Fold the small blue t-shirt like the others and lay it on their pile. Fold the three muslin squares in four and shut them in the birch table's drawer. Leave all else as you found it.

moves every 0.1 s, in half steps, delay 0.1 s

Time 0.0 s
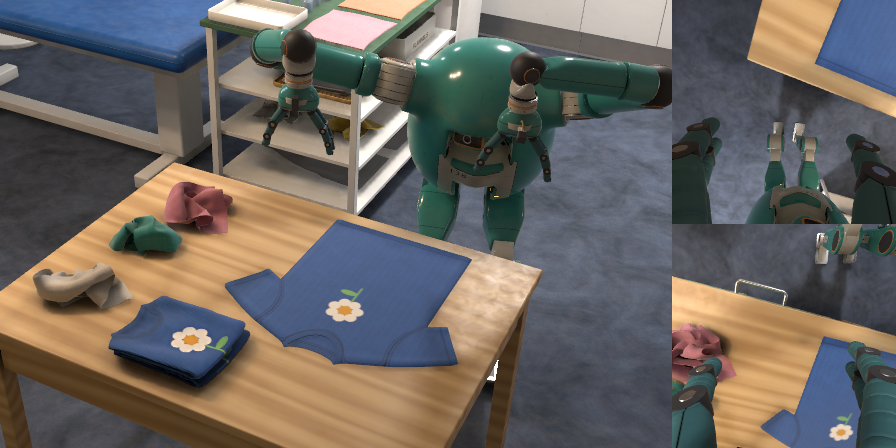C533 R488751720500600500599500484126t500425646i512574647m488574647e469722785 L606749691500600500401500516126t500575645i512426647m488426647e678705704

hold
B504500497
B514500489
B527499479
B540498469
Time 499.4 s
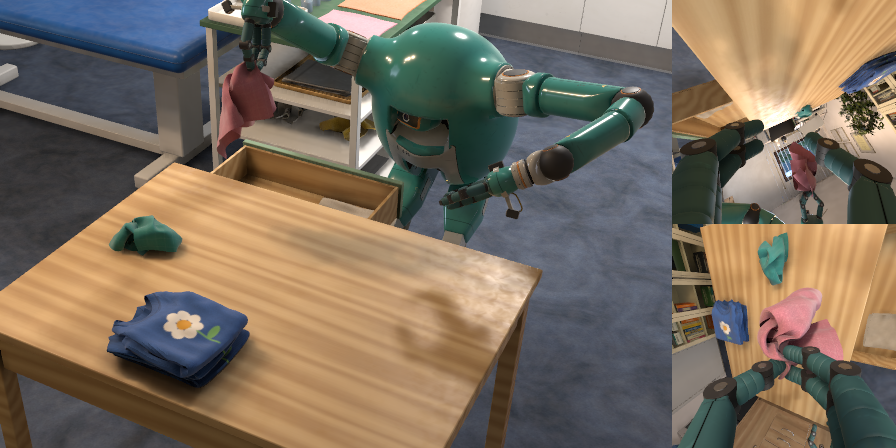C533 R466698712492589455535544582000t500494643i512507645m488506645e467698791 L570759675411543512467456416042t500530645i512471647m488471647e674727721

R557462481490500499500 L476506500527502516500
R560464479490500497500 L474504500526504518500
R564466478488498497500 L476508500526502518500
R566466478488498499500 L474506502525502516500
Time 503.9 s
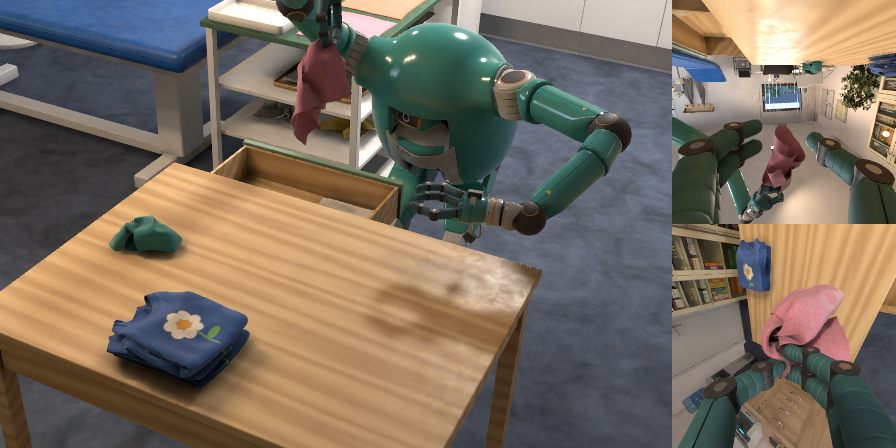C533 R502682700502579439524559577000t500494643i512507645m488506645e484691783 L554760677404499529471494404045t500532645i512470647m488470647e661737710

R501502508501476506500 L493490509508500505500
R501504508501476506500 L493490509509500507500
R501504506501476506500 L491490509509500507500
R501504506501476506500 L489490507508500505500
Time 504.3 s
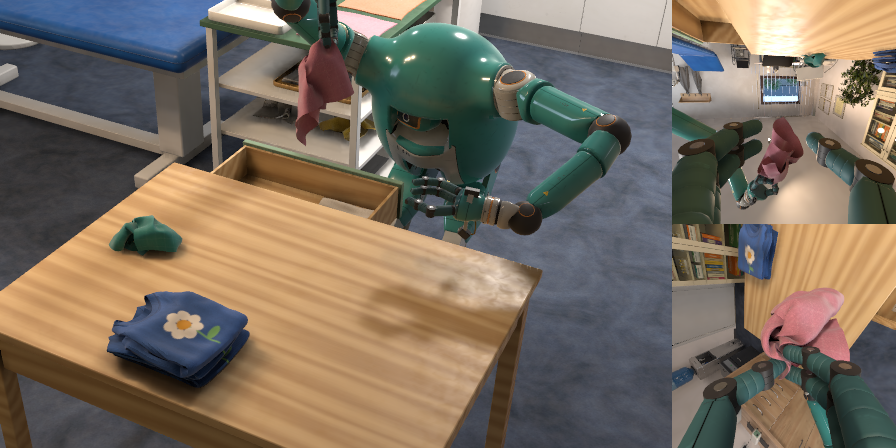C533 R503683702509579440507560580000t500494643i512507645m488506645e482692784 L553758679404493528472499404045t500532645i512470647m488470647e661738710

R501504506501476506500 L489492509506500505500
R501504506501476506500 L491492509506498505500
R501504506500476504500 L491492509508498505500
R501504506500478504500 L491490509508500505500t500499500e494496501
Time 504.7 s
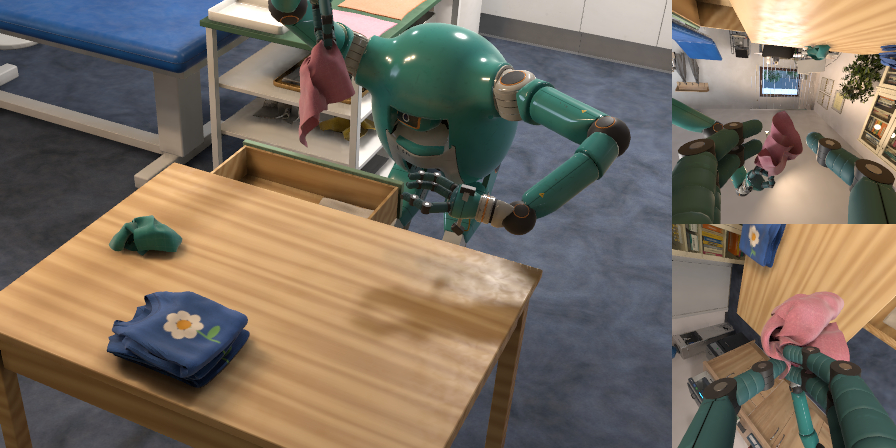C533 R503684703516580442490560580000t500494643i512507645m488506645e480693783 L550756681405487527473503404045t500532645i512470647m488469647e661739710

R501504506501478506500 L489490511509500507500
R501504508499476506500 L489490511507500507500
R501504508499476506500 L491494511506500505500
R501504506499476506500 L489492511508498505500i500501500m500501500
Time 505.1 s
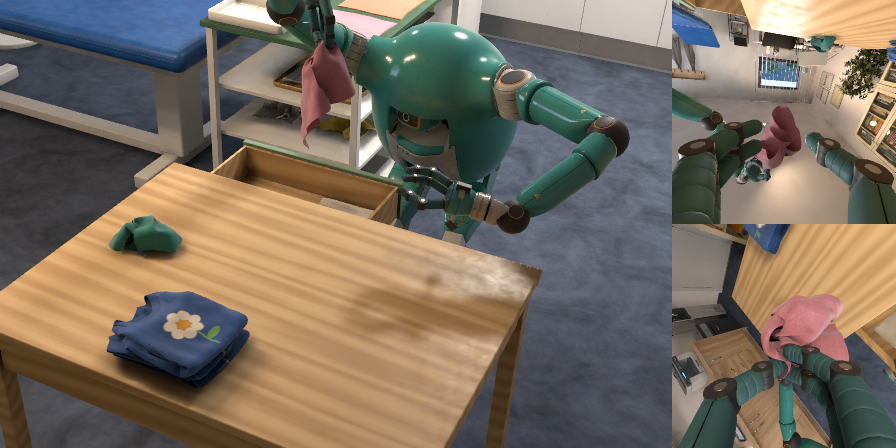C533 R503685705523580445474559576000t500494643i512507645m488506645e479695783 L548753683405481526472507404045t500531645i512470647m488469647e660739709

R503504506498476504500 L489492511509498507500
R501504506496476504500 L489492511509500507500
R499504506496476502500 L489492513508500505500
R501504506496476502500 L487492515508500505500i500501500m500501500
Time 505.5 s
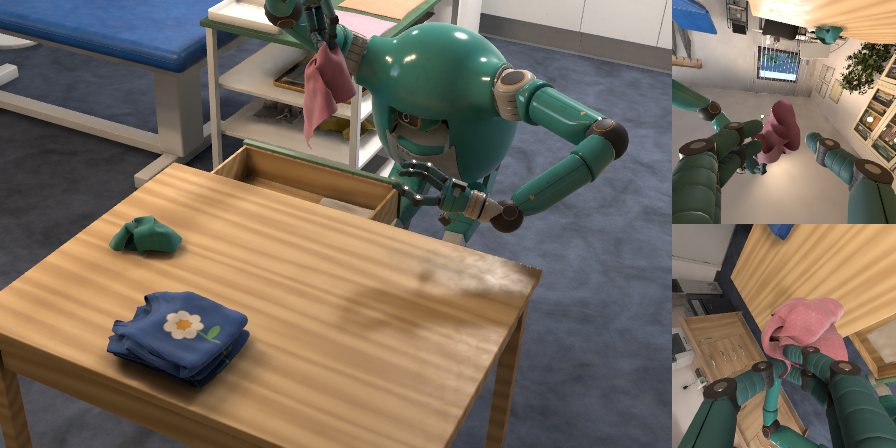C533 R504685706529580448458560569000t500494643i512507645m488506645e477696783 L546752685406475524472512405044t500531645i512470647m488470647e659740709

R501504506498476504500 L489492515509500507500t500499500
R501504506498476504500 L489494515509498507500
R503506506496476504500 L487494515508498505500
R501506506496476504500 L487492517508500505500i500501500m500501500
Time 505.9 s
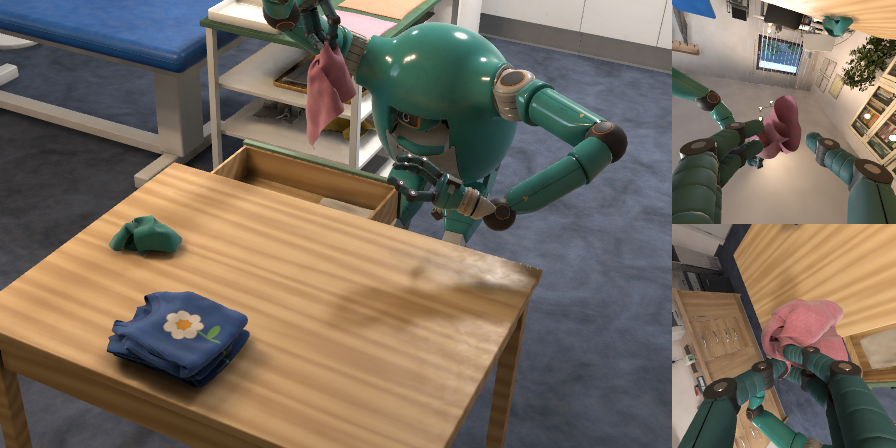C533 R504686708536580452445560559000t500494643i512507645m488506645e477697782 L543750688407469521472517405043t500530645i512471647m488471647e659742708

R501504508496476502500 L487492517509500507500t500499500
R503504508496476502500 L487494517509500507500
R501504506496478504500 L488494519509500507500
R501506506498478504500 L488494519508498505500
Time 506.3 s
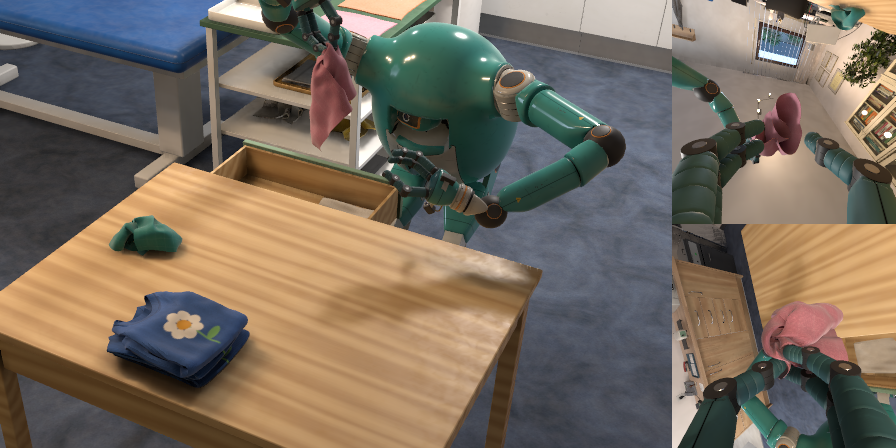C533 R504687709542580457434560546000t500494643i512507645m488506645e477698782 L540748692409463519471522407041t500530645i512472647m488472647e658744708

R500504504498480504500 L489496515506498505500
R502504504498486502500 L493496511504500504500
hold
R500500500500498500500
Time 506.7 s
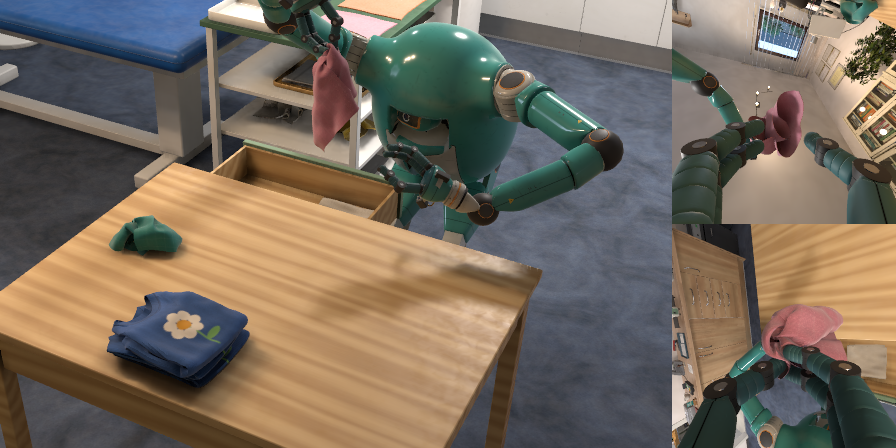C533 R505688710546580461428559537000t500494643i512507645m488506645e478698781 L538747695410460517471525408041t500530645i512472647m488472647e657745707

L500500500
R500500500
hold
hold
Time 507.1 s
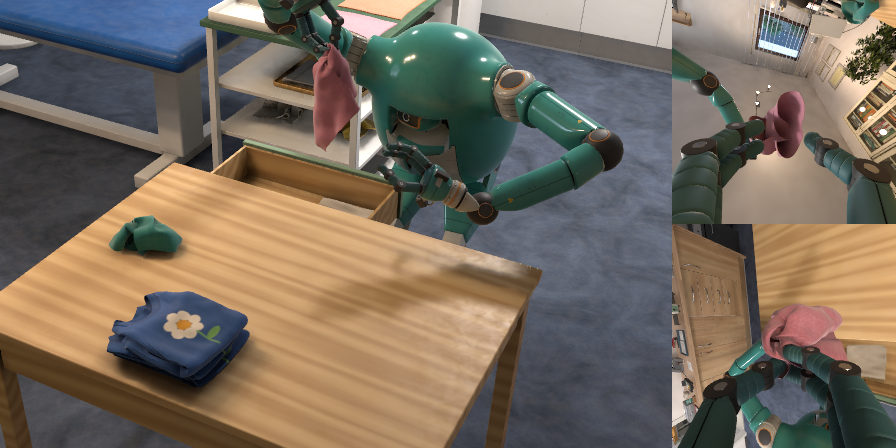C533 R505688710546580461428559536000t500494643i512507645m488506645e478698781 L538747695410460517471525408041t500530645i512472647m488472647e657745708

hold
hold
hold
hold
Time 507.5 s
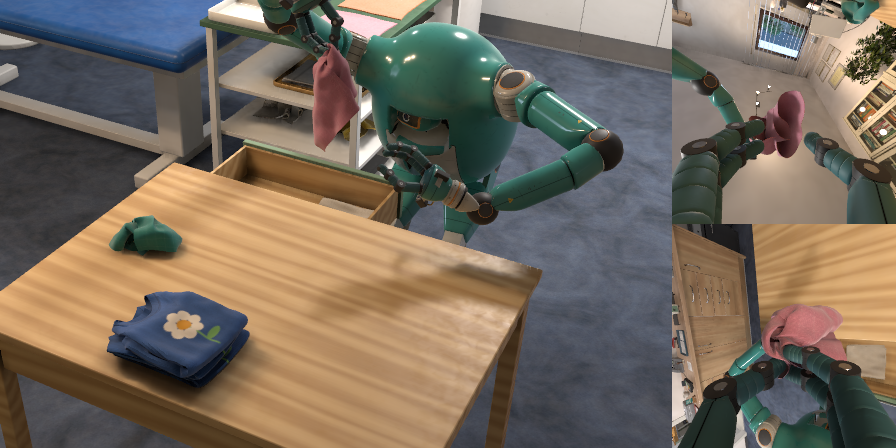C533 R505688710546580461428559536000t500494643i512507645m488506645e478698781 L538747695410460517471525408041t500530645i512472647m488472647e657745707

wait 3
L486500497502504500500i500501500m500501500
L471500494506506499500e469502487
L455500490510510501500t500495499i500504499m500504499e450502480
L445498489512514501500t500497500i500502500m500502500e442510479
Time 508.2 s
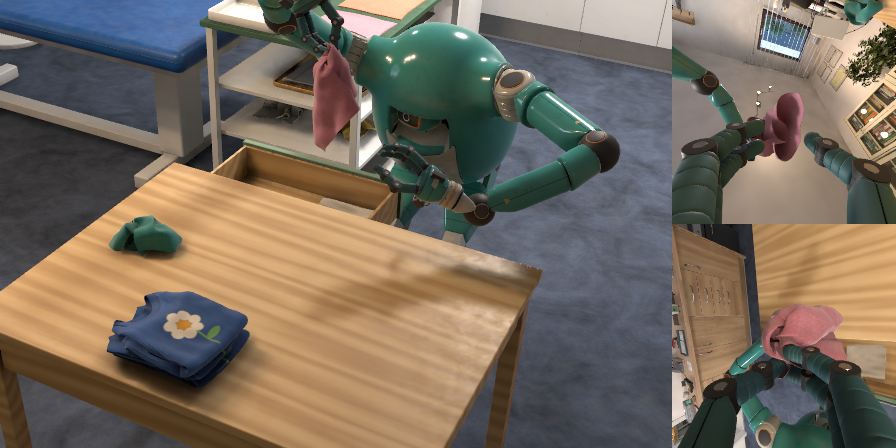C533 R505688710546580461428559536000t500494643i512507645m488506645e478698781 L534747694411459519468527409040t500529645i512472647m488472647e651746705

L441498489514516499500t500496499i500504499m500504499e436510479
L445498491514516499500t500499500i500501500m500501500e436508483
L449496494512516499500t500497499i500503499m500503499e441510487
L453496496512516499500t500501500i500499500m500499500e445508491
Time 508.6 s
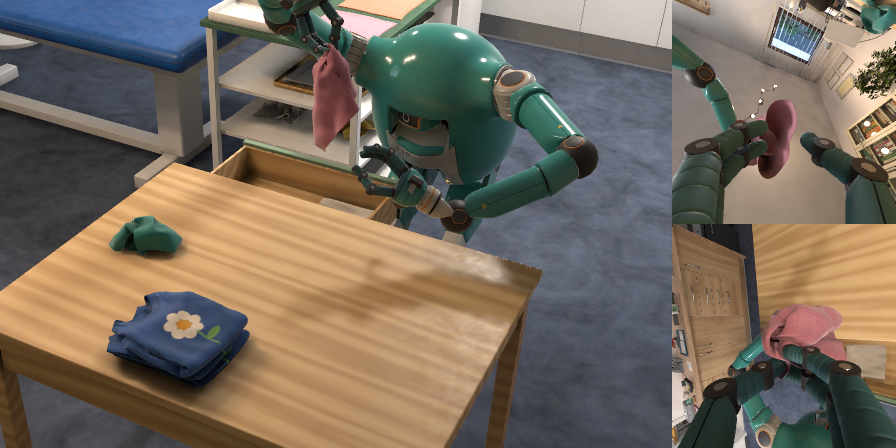C533 R505688710546580461428559536000t500494643i512507645m488506645e478698781 L522746692413457526457536417033t500525645i512476646m488476646e638748701

L458496500514514499500t500498500i500502500m500502500e449506492
L462496503514514499500t500500501i500500501m500500501
L466494507t500497500i500503500m500502500
L469492509t500501500i500499500m500500501
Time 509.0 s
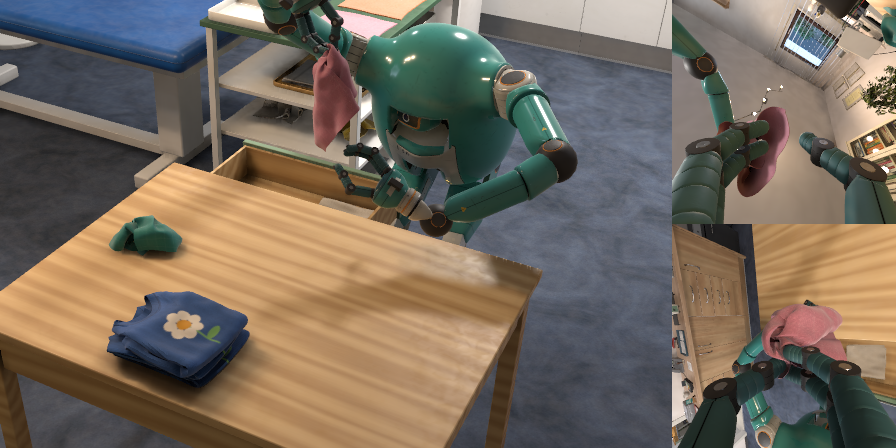C533 R505688710546580461428559536000t500494643i512507645m488506645e478698781 L514746692416455531450543425031t500524645i512477646m488476646e630749700

L471490509500500500500t500501500i500499500
L475488508i500499500
L477486510
L479484510
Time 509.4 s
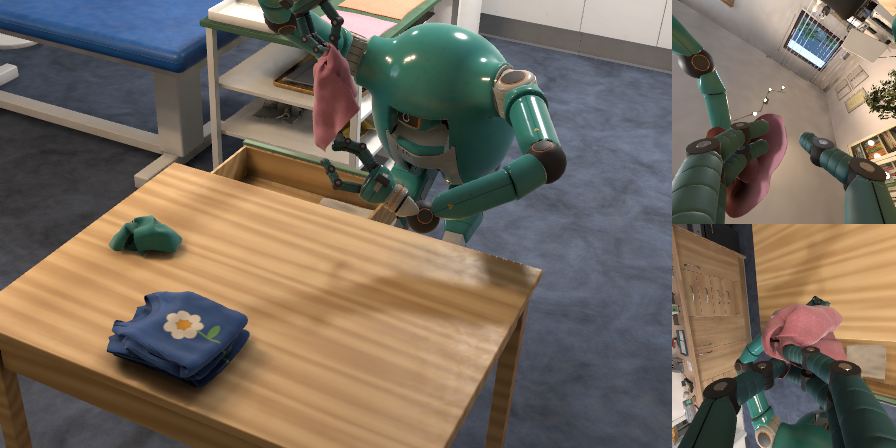C533 R505688710546580461428559536000t500494643i512507645m488506645e478698781 L507743694416455531449544426031t500525645i512476646m488476647e624749700

L483486508
L488490505m500501499
L494494503
hold
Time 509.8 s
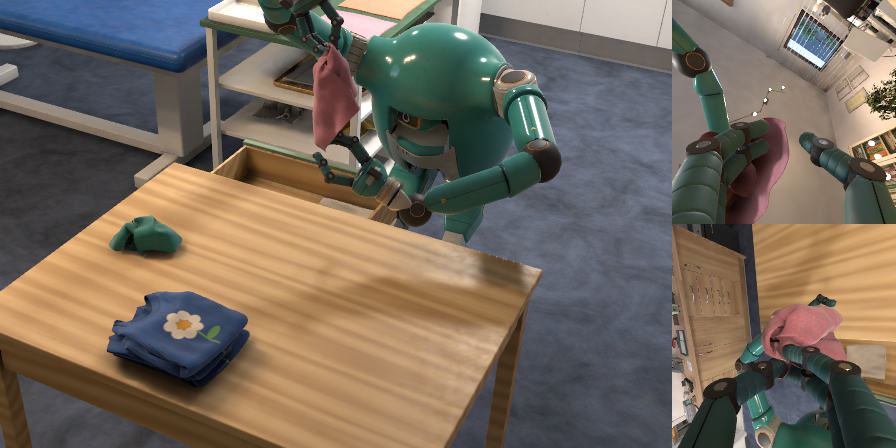C533 R505688710546580461428559536000t500494643i512507645m488506645e478698781 L504741696416455531449544426031t500525645i512476646m488477647e622749700

hold
hold
L500502502t500499500i500501500
L498502504t500498500i500502500m500502500
L496502504m500501500
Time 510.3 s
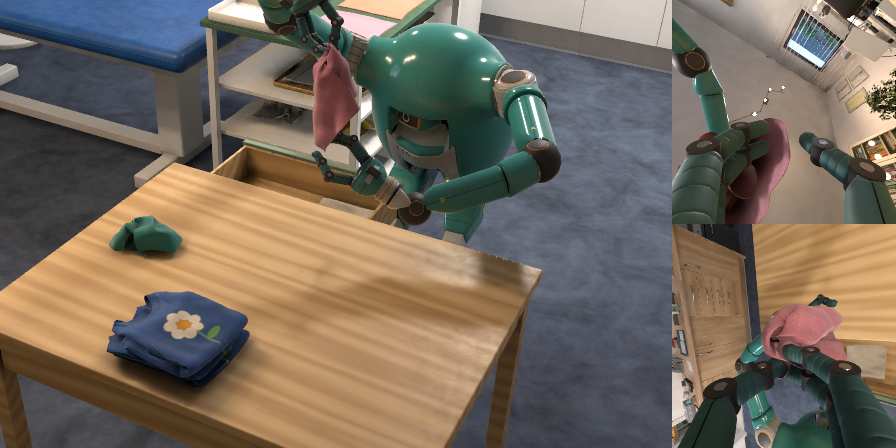C533 R505688710546580461428559536000t500494643i512507645m488506645e478698781 L504741696416455531449544426029t500524645i512477646m488478646e622749700

L497502506t500497500i500503500m500502500
Lt500499500i500501500m500501500
L498500504t500496499i500504499m500504499
Lt500500501i500500501m500500501
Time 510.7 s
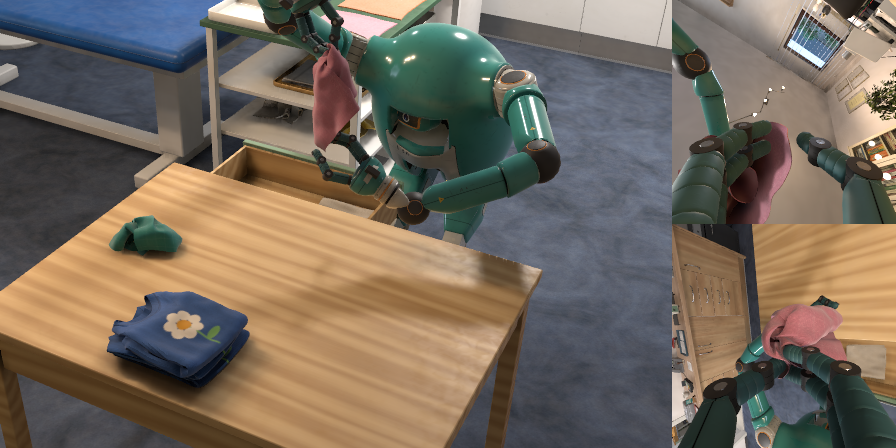C533 R505688710546580461428559536000t500494643i512507645m488506645e478698781 L503741697416455531449544426025t500521645i512480646m488480646e622749700

Lt500501501i500499501m500499501
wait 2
Lt500499500i500501500m500501500
Lt500495499i500505499m500504499
Lt500497500i500503500m500503500
Lt500494498i500506498m500505498
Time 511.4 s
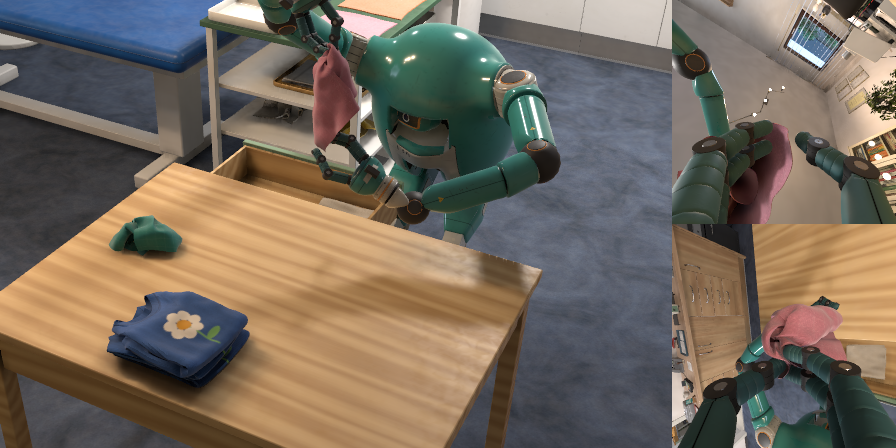C533 R505688710546580461428559536000t500494643i512507645m488506645e478698781 L503741697416455531449544426020t500519645i512482647m488482646e622749700

Lt500498500i500503500m500503500
Lt500498499i500503499
Lt500493498i500506499m500505499
Lt500499500i500501500m500501500
Lt500494498i500505498m500505498
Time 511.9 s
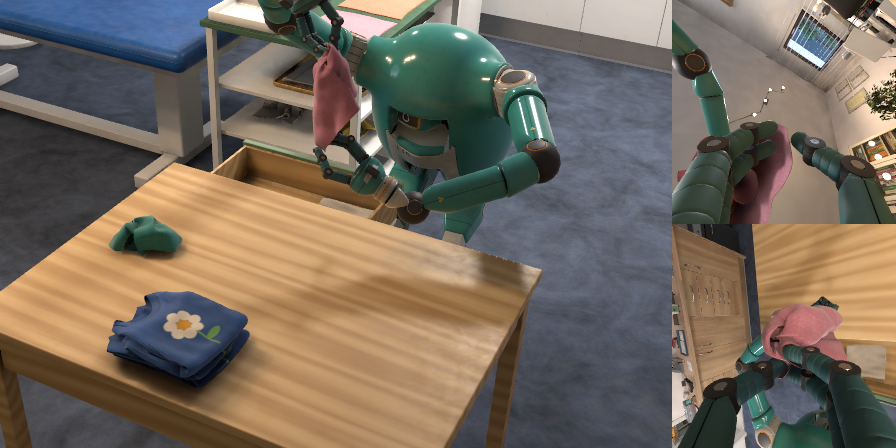C533 R505688710546580461428559536000t500494643i512507645m488506645e478698781 L503741697416455531449544426009t500513644i512488646m488486646e622749700

Lt500501501i500500501m500500501
Lt500500502i500501501m500502501
Lt500502501i500499501m500499501
Lt500494498i500505498m500505498
Lt500498500i500502500m500502500
Lt500494498i500505498m500505498
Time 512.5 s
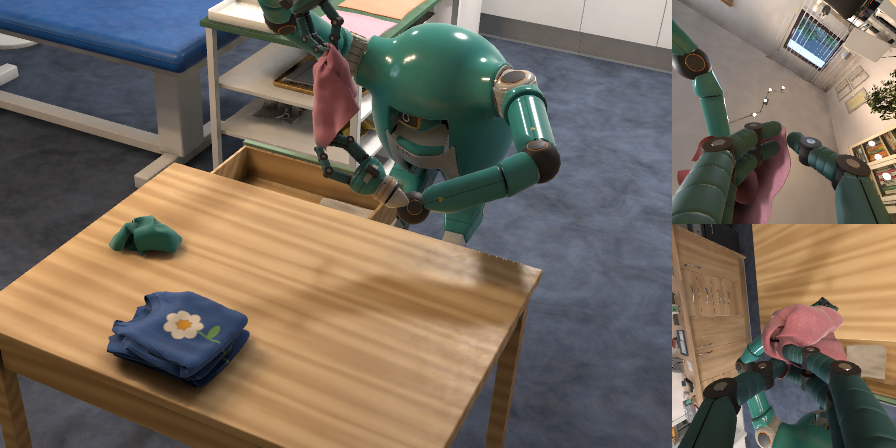C533 R505688710546580461428559536000t500494643i512507645m488506645e478698781 L503741697416455531449544426002t500510644i512491645m488490645e622749700

Lt500499502i500502501m500502501
Lt500499501i500502501m500502501
Lt500499502i500502502m500502502
Lt500496501i500504501m500504501
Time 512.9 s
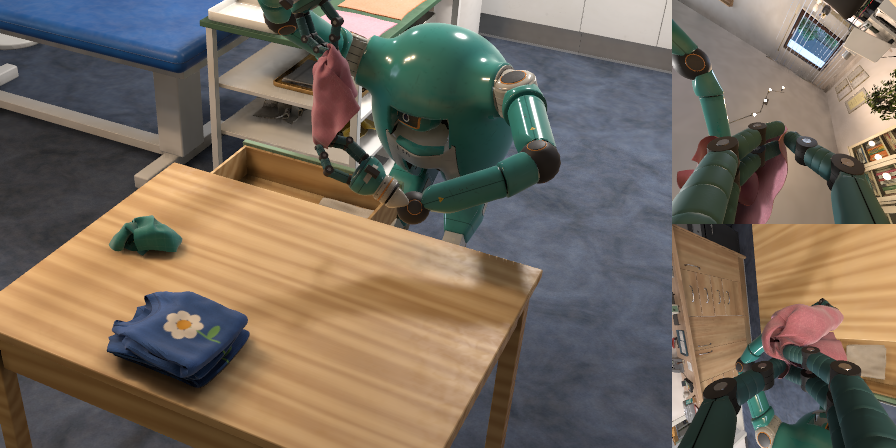C533 R505688710546580461428559536000t500494643i512507645m488506645e478698781 L503741697416455531449544426000t500508645i512493647m488492647e622749700

Li500505500m500505500
Lt500494499i500507499m500507499
Lt500493497i500506497m500507497
Lt500486494i500511495m500512495
Lt500480490i500516492m500516492
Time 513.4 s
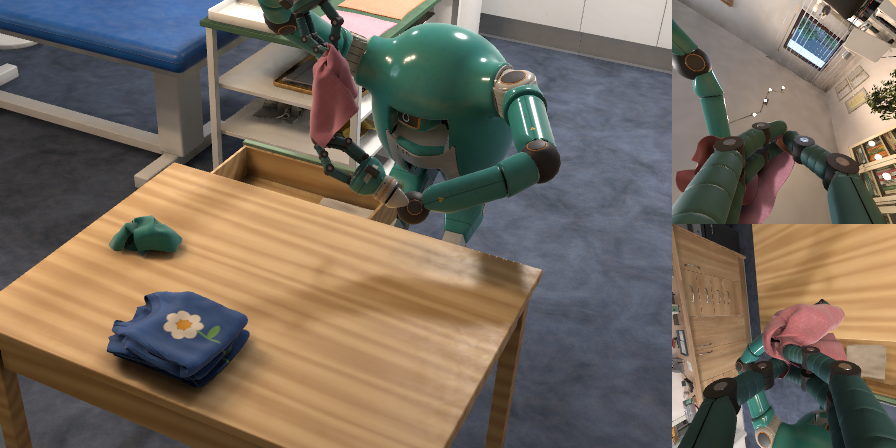C533 R505688710546580461428559536000t500494643i512507645m488506645e478698781 L503741697416455531449544426000t500507647i512495648m488494648e622749700

Lt500480489m500517491
hold
hold
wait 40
R496504502500502500500 L506496496496500496500
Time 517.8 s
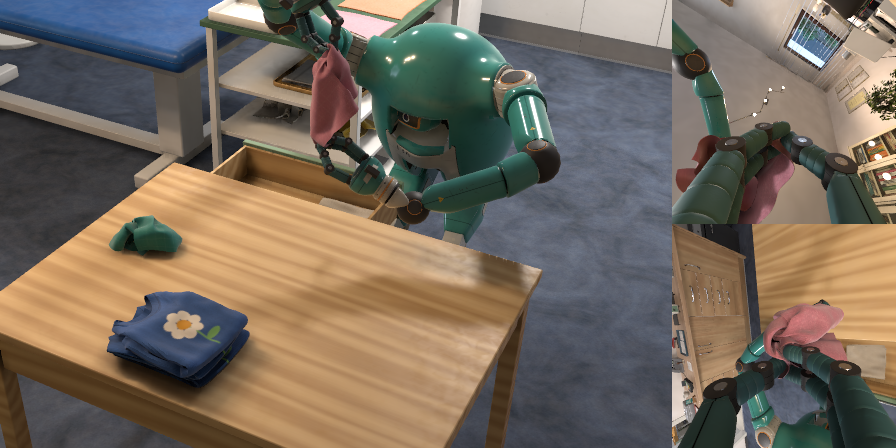C533 R505688710546580461428559536000t500494643i512507645m488506645e478698781 L503741697416455531449544426000t500505646i512498646m488493648e622749700

R490508505502504498500 L513490491491498491500
R485514507504508496500 L521484488485498483500e528446502
R481516510506510496500 L525480486478498480500
R479518510506510496500 L525476486476498478500
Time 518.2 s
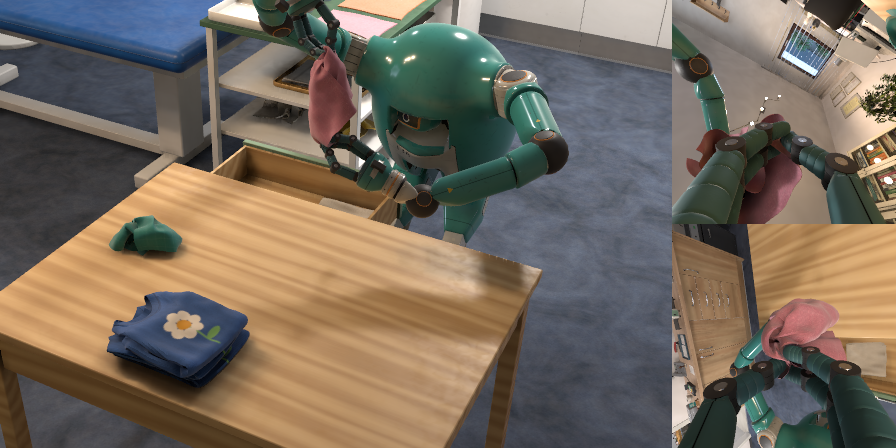C533 R502691712545580461431559541000t500494643i512507645m488506645e473701782 L507738695412468534454541421000t500505646i512498646m488493648e627740700

R479520508506510496500 L525478486476498478500
R481520508506510496500 L525478484476496478500
R481520508508512497500 L525476486476496478500
R485518507506512497500 L523476486476496478500
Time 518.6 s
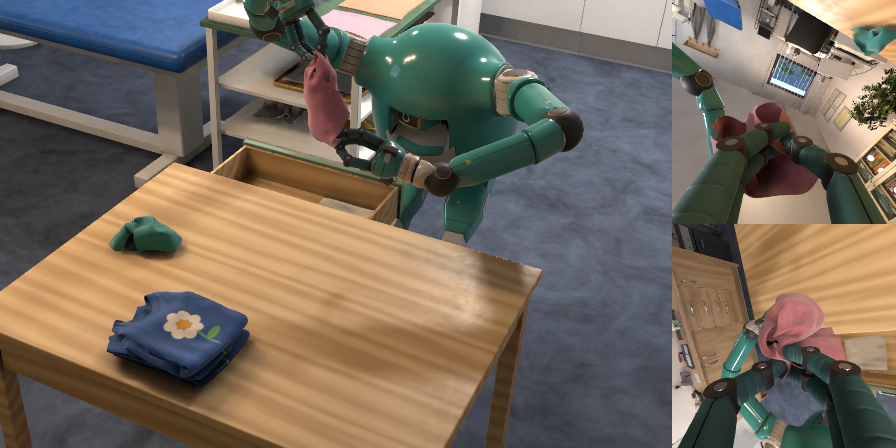C533 R497695714545581461436559550000t500494643i512507645m488506645e468705784 L512734692407489535463533413000t500505646i512498646m488493648e633727703

R486520505506510496500 L521476488476498478500
R486520503506510496500 L519476488476498478500
R488520503506510496500 L517476489476496478500
R494518503506510496500 L515476491478496478500
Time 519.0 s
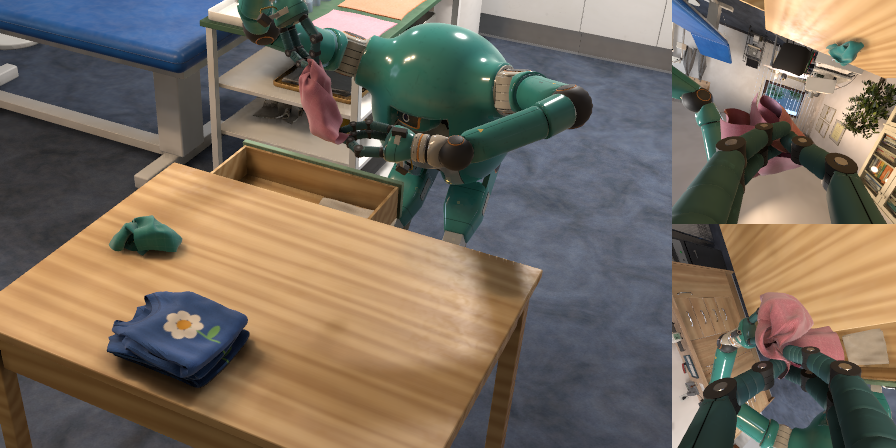C533 R495699714544581461443559557000t500494643i512507645m488506645e464708786 L517729689406510533470522407000t500505646i512499646m488493648e636715707

R496518500506512496500 L513474493478496476500
R496520498507512493500 L511474493476498476500
R498520496507512491500 L509474493476498478500
R500520496507512493500 L508476495476498478500e494462521
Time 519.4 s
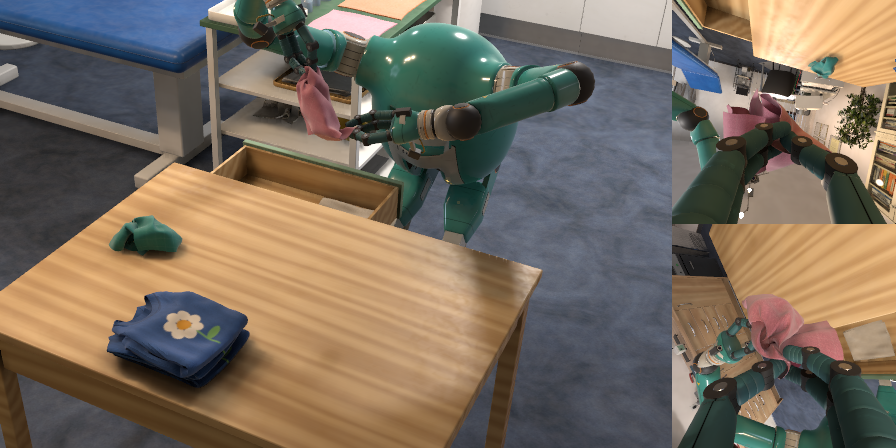C533 R494703714544581461451558564000t500494643i512507645m488506645e461711787 L519724687409531528474511404000t500505646i512499646m488493648e635704712

R498520498505514494500 L509474493476496478500e496468518
R498520498505514492500 L510474495476496478500e491470517
R498522496507514491500 L508474495476496478500e487470517
R497522494507512493500 L506474496476498478500e483470517
